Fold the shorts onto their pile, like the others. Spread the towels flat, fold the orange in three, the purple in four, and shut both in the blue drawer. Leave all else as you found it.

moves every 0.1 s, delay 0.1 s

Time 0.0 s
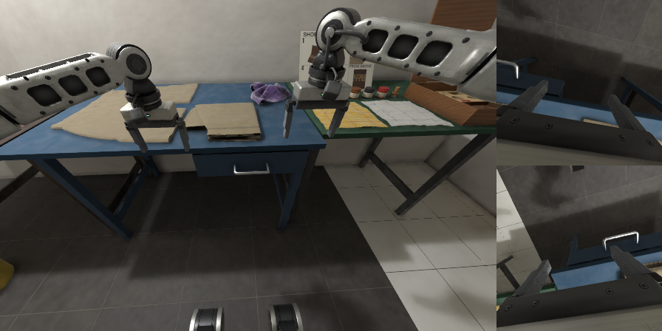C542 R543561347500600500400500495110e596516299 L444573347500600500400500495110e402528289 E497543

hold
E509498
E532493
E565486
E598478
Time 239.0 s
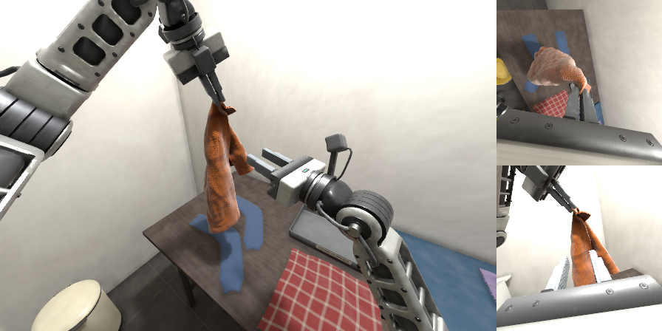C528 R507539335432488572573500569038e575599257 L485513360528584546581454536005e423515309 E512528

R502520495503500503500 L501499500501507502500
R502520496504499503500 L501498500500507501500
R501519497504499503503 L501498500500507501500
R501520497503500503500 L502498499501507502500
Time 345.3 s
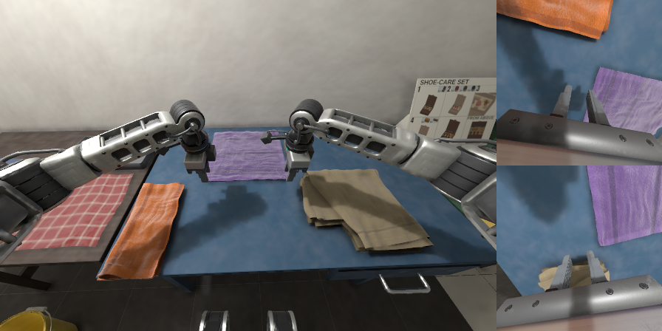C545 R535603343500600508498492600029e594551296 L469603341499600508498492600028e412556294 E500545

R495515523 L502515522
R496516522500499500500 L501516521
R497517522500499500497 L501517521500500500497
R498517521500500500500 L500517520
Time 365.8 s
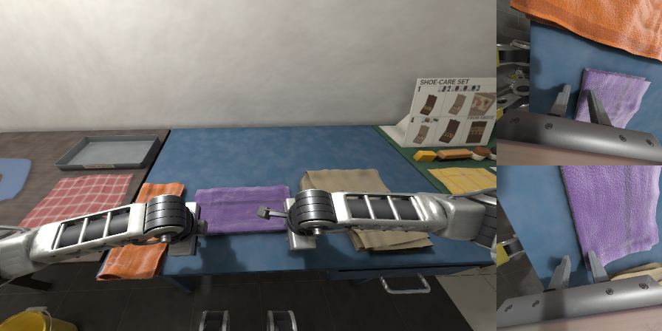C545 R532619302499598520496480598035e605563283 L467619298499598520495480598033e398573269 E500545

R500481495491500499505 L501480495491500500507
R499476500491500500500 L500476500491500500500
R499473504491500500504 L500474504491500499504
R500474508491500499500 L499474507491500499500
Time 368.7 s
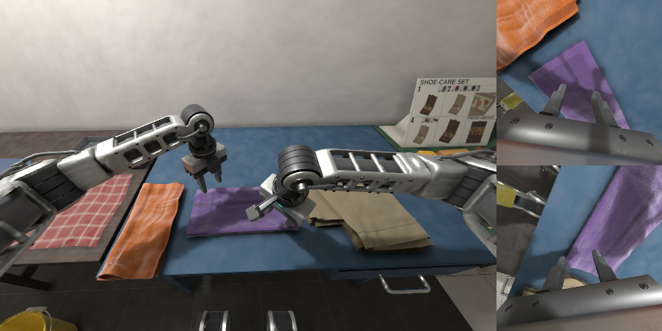C545 R522604305499599513423491563047e594553296 L475604332500600493570505571047e417558296 E500545

R486502503503483498500 L517502503498517498500
R485503503503482497500 L519503503498518498500
R483503504503482497503 L521503503498519498503
R482504504504482497500 L522504503498519498500
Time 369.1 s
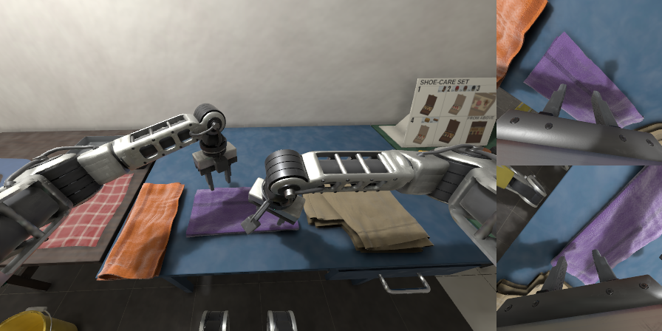C545 R516605307499598517409492541047e587552299 L483605334501599489587505550047e425557299 E500545

R482505504504482497500 L522505503498518498500
R482505504503483497500 L522506503498517497500
R483505504503484497500 L522506502498516497500
R484507504503486497500 L520506502498514498500
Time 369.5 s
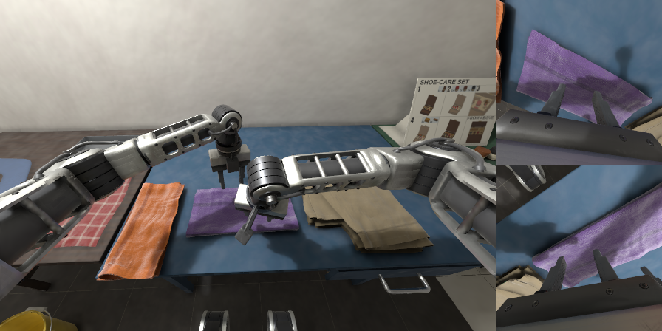C545 R508607309499598522401495516050e580552302 L492608335501599485597503525050e434557302 E500545

R486507504503488497500 L517507502499512498500
R489508503502490497500 L514508501499510498500
R491509502501492498500 L510510500499508498500
R495511501 L506512501
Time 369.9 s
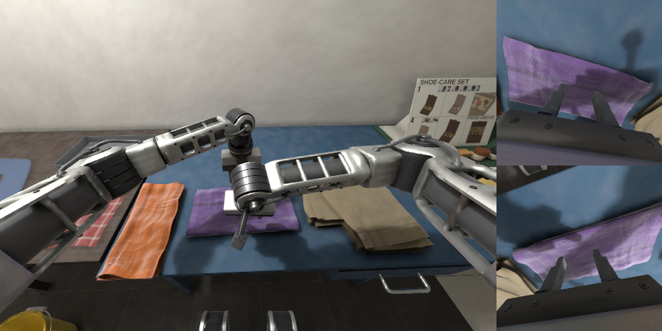C545 R503611310499597525400500498050e574552304 L499611336501599483600501508050e441557303 E500545

R498514500501498500500 L503514501500502500500
R500518499 L501517500
R500520500500500500500 L500520499
R500518500 L500518500
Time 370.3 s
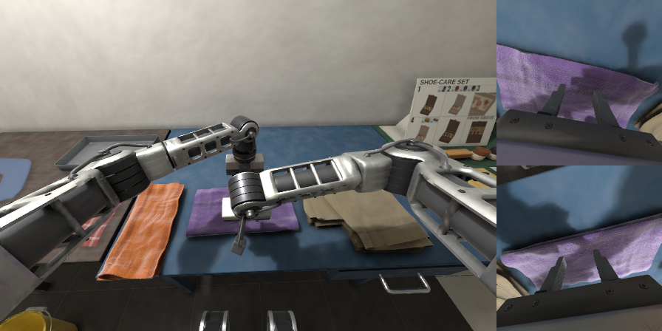C545 R502617310499596526400500495050e573555303 L500618336500598482600500504050e443560302 E500545

R500513500 L500513500
R500506500 L500506500
L500502500
hold
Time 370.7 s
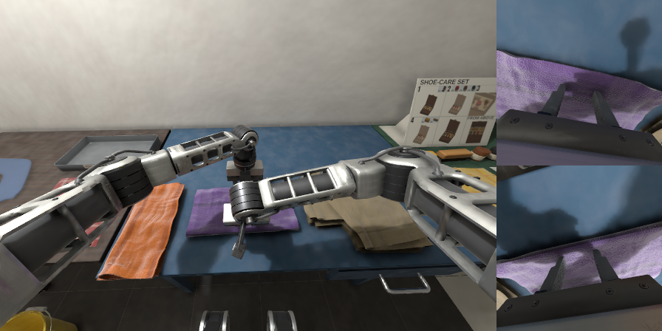C545 R502622310499597526400500495050e573557302 L500622336500598483600500505050e443561301 E500545

hold
R500501500 L500501500
R500502500 L500502500
R500504500 L500504500
R500505500 L500505500
R500506500 L500505500
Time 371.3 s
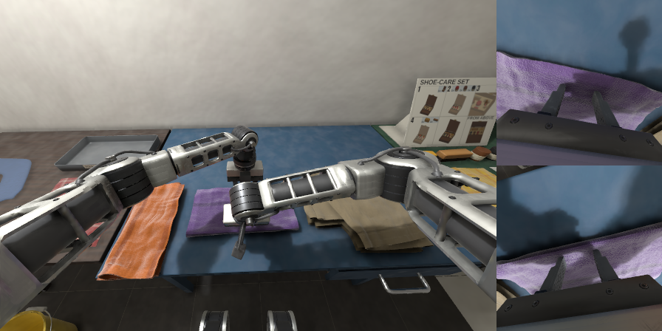C545 R502623310499597526400500495050e573557302 L500623336501598483600500505050e444562301 E500545

R500505500 L500505500
R500504500 L500504500
R500503500 L500503500
hold
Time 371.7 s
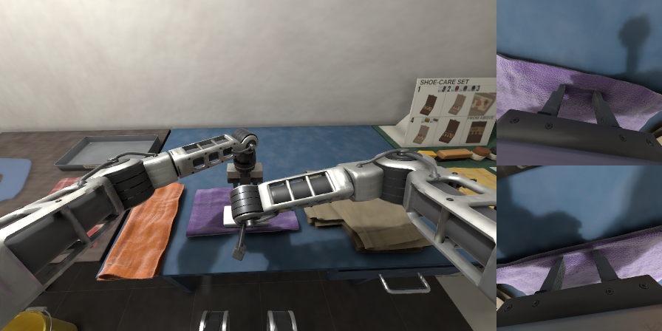C545 R502625310499597526400500495050e573558302 L500625336501598483600500505050e444563301 E500545

hold
R500502500500500500493 L500502500500500500494
hold
hold
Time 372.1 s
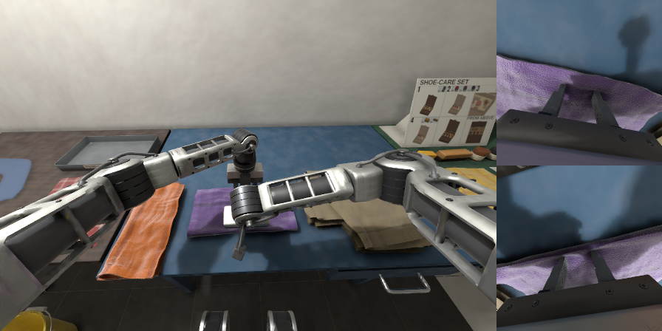C545 R502625310499596526400500495044e573558302 L500625336501599483600500504044e444563301 E500545

hold
R500502500500500500494 L500502500500500500494
hold
R500502500499500500494 L499502500500500500493
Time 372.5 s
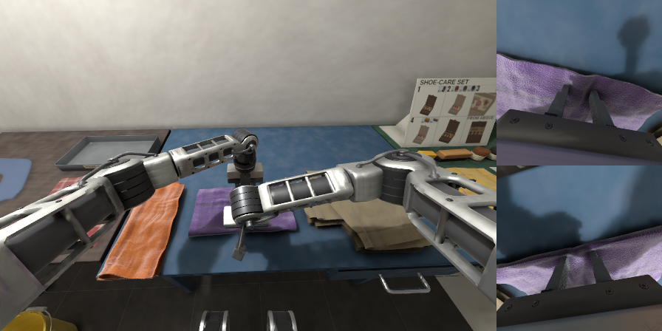C545 R502625310499596526400500495038e573558302 L501625336501599483600500504039e444563301 E500545

hold
R501502500500500500500
hold
R500502500500500500495 L499502500499499500495
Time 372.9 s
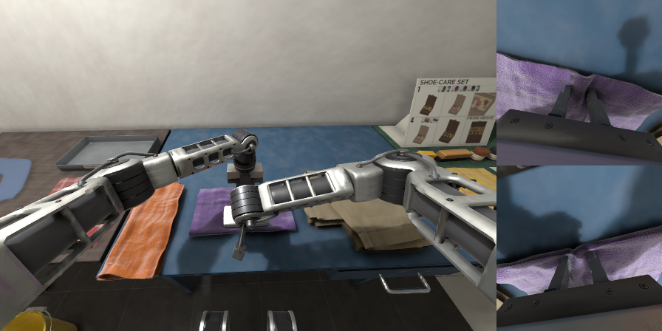C545 R501625310499596526400500495032e573558302 L501625336501599483600500504032e444563301 E500545

hold
hold
hold
R501502500500500500495 L499502500500500500495
hold
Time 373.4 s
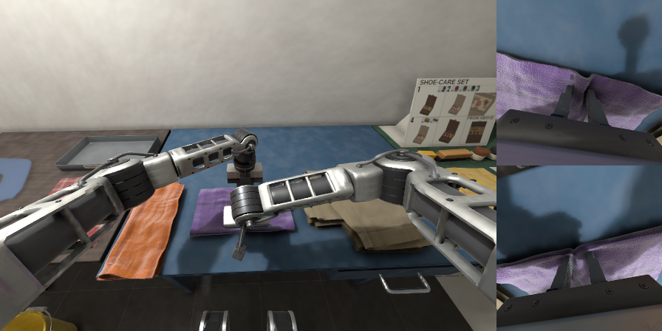C545 R501625310499597526400500495027e573558302 L500625336501598482600500505027e444563301 E500545

hold
hold
R501502500499500499495 L500502500500500500495
hold
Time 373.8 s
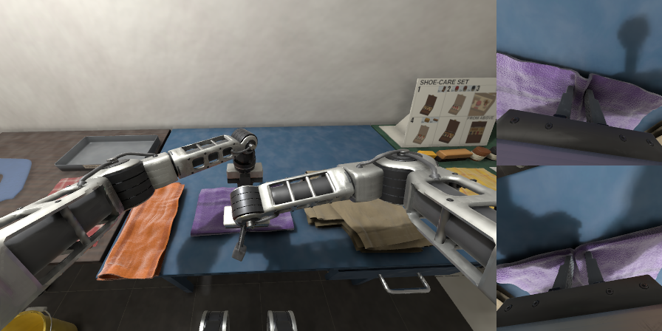C545 R502625310499597526400500495018e573558302 L500625336501598483600499505018e444563301 E500545

R500502500500500500500
hold
R501502500500500500494 L499502500500500501495
hold
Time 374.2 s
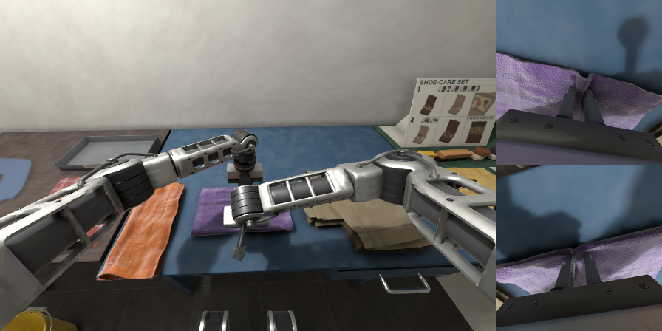C545 R501625310499596526400500495014e573558302 L500625336501599483600500505014e444563301 E500545

hold
hold
R500502500500500500493 L499502500500500500493
R500502500500500500493 L499502500500500500493
R500502500499500500495 L500502500499500500495
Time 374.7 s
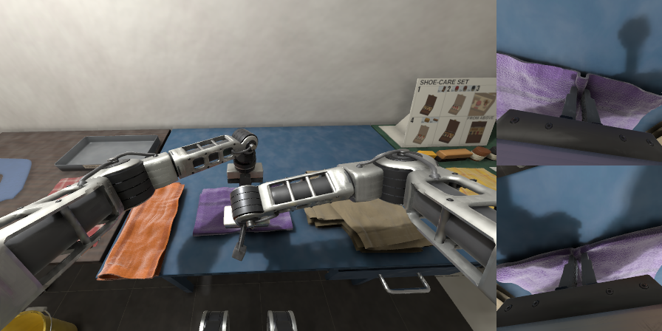C545 R502625310498596526400500495009e573558302 L500625336501599483600500504011e444563301 E500545

R500502500499500500495 L500502500499500500495
L499502500500499500495
R500502499500500500500
hold
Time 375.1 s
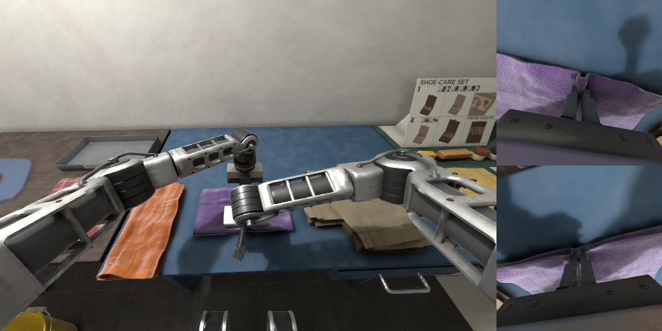C545 R502625310499597526400500495008e573558302 L500625336501598483600500505009e444563301 E500545

hold
R501498500 L500498500
R501494499 L500494500
R502488499 L501488500
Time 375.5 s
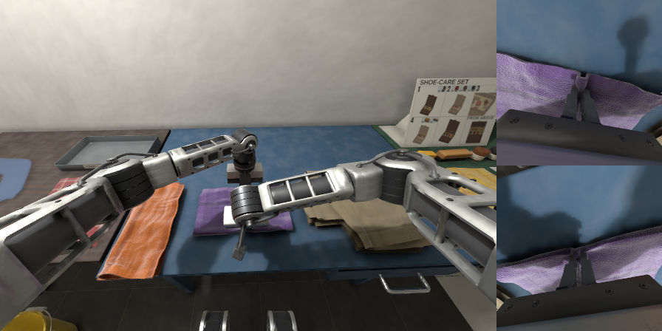C545 R502624310499597526400500495008e573557302 L501624336501598483600500505009e444562301 E500545

R503483500 L503483501
R503480500 L504479501
R504478500 L505478501
R505476499 L505476501
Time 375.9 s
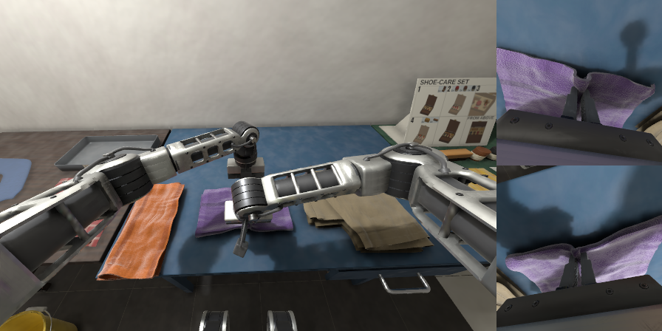C545 R503617310499597526400500495008e575553303 L502617336501598483600500505009e444559302 E500545

R506477499 L505476501
R505477500 L505476501
R506477500 L506477501
R507477499500500499500 L507477501
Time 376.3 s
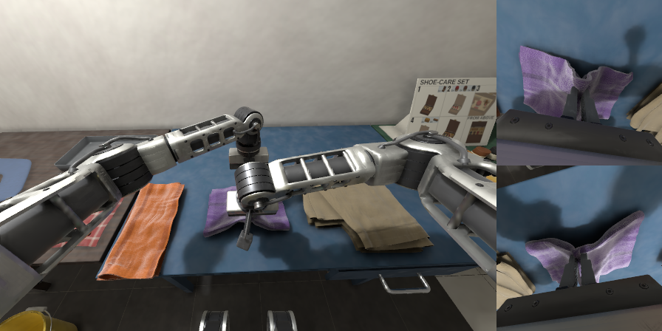C545 R505606310499597526400500495008e578548304 L504607336501598482600500505009e445554304 E500545

R508477499 L508477501500500499500
R508478499500500499500 L508477502500500498500
R509478500499500498500 L509478502
R510478500499500497500 L510478502501500498500
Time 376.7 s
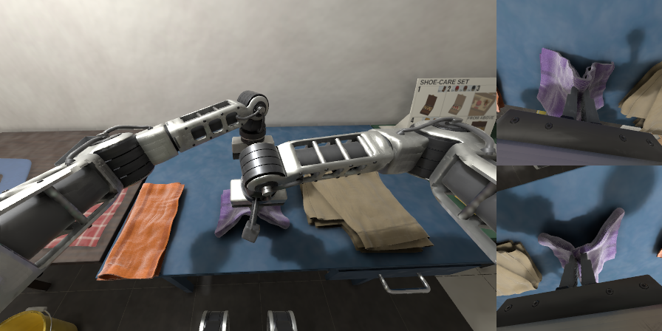C545 R509597310500596527400501495008e581542304 L507597336503598482600498505009e447550306 E500545

R510478499500501497500 L511478501501500497500
R509480499500501498500 L510479501
R509484500500500498500 L509483502500499498500
R508488500499500498500 L507487502500499498500
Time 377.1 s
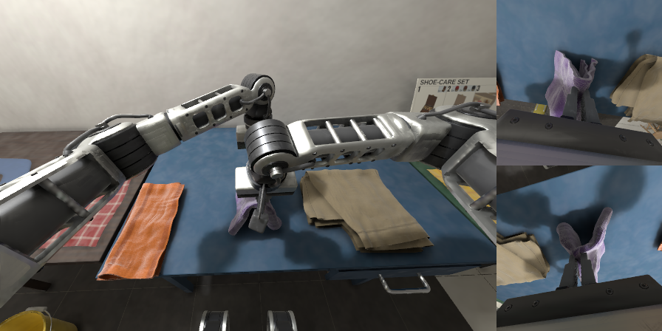C545 R513587310504596527400505496008e583537304 L512588337506598483600495505009e450546306 E500545

R505492500499500498500 L505491502e500489501
R502495499 L502496502501500499500
hold
hold
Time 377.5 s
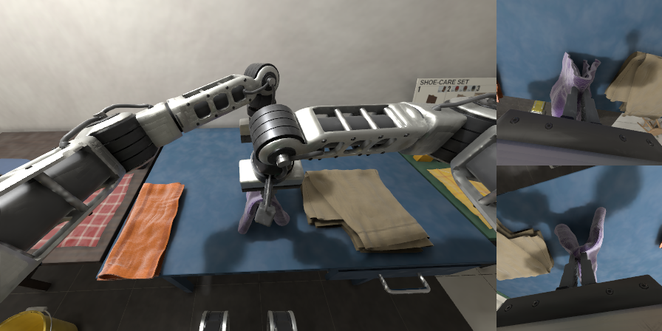C545 R515584310506596526400507496008e583535304 L514585337508598483600493505009e450543307 E500545

L500500501
hold
hold
hold
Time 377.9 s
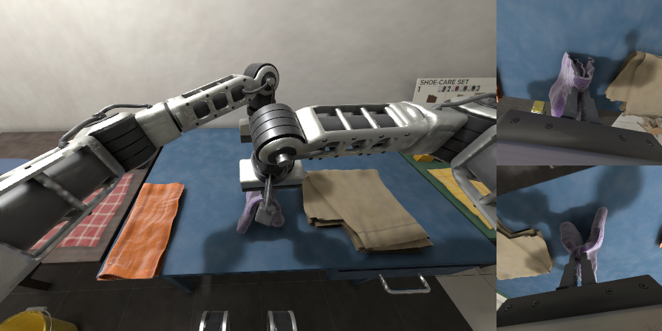C545 R515584310506596526400507496008e583535304 L514585337508598483600493505009e450543307 E500545

hold
hold
hold
hold
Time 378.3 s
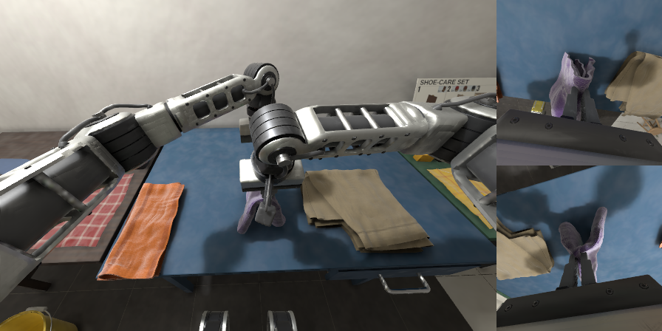C545 R515584310506596526400507496008e583535304 L514585337508598483600493505009e450543307 E500545

hold
hold
hold
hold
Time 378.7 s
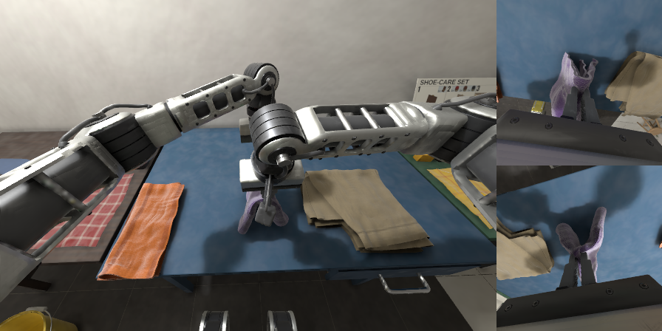C545 R515584310506596526400507496008e583535304 L514585337508598483600493505009e450543307 E500545

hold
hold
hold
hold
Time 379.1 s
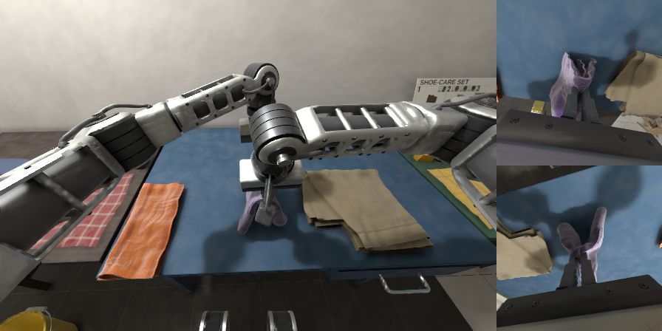C545 R515584310506596526400507496008e583535304 L514585337508598483600493505009e450543307 E500545

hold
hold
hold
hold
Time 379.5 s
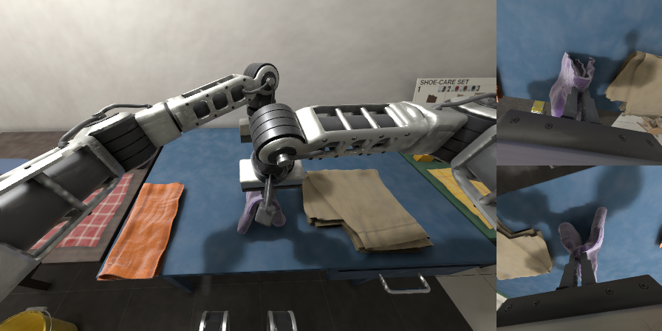C545 R515584310506596526400507496008e583535304 L514585337508598483600493505009e450543307 E500545

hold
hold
R499501500500500498500 L499501502500499498500
R499501500500501496500e491494503 L499501502500499496500
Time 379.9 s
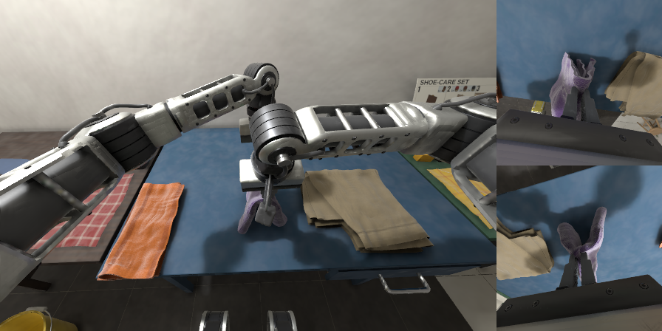C545 R515584310506596526400507496008e583535304 L514585337508598483600493505009e450543307 E500545

R499501499500501493500e485485506 L499501501501499493500
R499501499500501491500e481480506 L498500501501499491500
R498501499500502489500e474477506 L498501501501499488500e479514497
R497500499500502487500e469474505 L498499502501499487500
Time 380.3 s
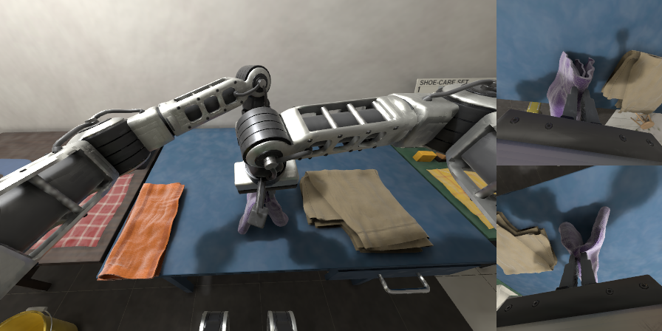C545 R515585310516595527402518497008e575528306 L513586337519597483598482506009e443547306 E500545

R498500499500502486500e467477503 L497501501500498487500
R498499500501502487500e467478501 L498499502501498486500
R499500499501502488500e471482500 L498500501501498487500
R499500499500501489500e473482498 L498499501501499489500
